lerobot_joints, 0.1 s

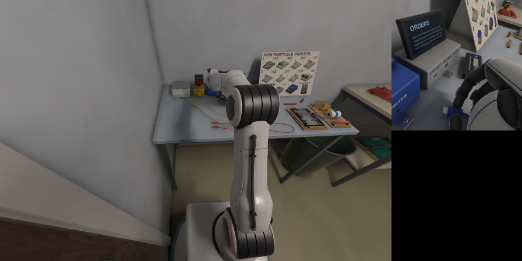R joints -2 30 83 -62 56 100, 810 -89 20, 39 7 -92, 20 -98 2, 1, tips 24 52 154, 30 84 157, 9 64 89, -14 60 80, -31 59 72. Torso joints 346. Base. Camera 22 152 562, 68 -4 -73, -5 -100 0
{"j1.pos": -1.9, "j2.pos": 29.7, "j3.pos": 83.2, "j4.pos": -62.5, "j5.pos": 56.4, "j6.pos": 99.6, "grip.pos": 1, "thumb_x.pos": 24.4, "thumb_y.pos": 51.8, "thumb_z.pos": 153.6, "index_x.pos": 29.6, "index_y.pos": 83.6, "index_z.pos": 156.6, "middle_x.pos": 9.1, "middle_y.pos": 64.1, "middle_z.pos": 89.4, "ring_x.pos": -14.4, "ring_y.pos": 60.3, "ring_z.pos": 80.0, "little_x.pos": -31.2, "little_y.pos": 59.3, "little_z.pos": 72.5, "t1.pos": 345.9, "forward.pos": 0.0, "left.pos": 0.0, "turn_left.pos": 0.0}

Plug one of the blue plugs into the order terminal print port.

{"j1.pos": -0.4, "j2.pos": 37.4, "j3.pos": 71.9, "j4.pos": -65.4, "j5.pos": 65.1, "j6.pos": 99.9, "grip.pos": 0, "thumb_x.pos": 27.3, "thumb_y.pos": 71.4, "thumb_z.pos": 143.4, "index_x.pos": 29.6, "index_y.pos": 63.6, "index_z.pos": 144.6, "middle_x.pos": 9.1, "middle_y.pos": 64.4, "middle_z.pos": 89.3, "ring_x.pos": -15.0, "ring_y.pos": 61.4, "ring_z.pos": 78.6, "little_x.pos": -30.6, "little_y.pos": 59.3, "little_z.pos": 72.1, "t1.pos": 346.0, "forward.pos": -0.2, "left.pos": 0.0, "turn_left.pos": 0.0}
